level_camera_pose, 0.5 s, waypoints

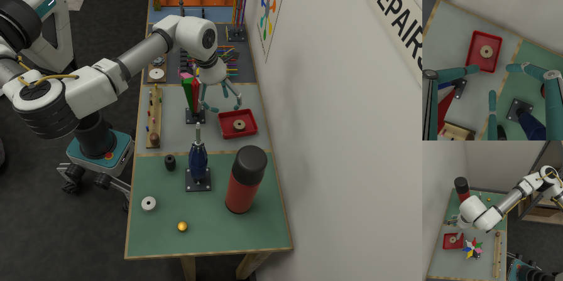R 76 718 611, 32 95 7, -3 8 -100, 57, tips 0 -34 200, 31 17 200, -30 17 199. Base. Camera 911, 3 84 54, 100 -4 0
R519680403532595507497508400057t500500500i500500500m500500500 B500500500

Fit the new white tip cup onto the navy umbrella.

R481674371542590504471517406057
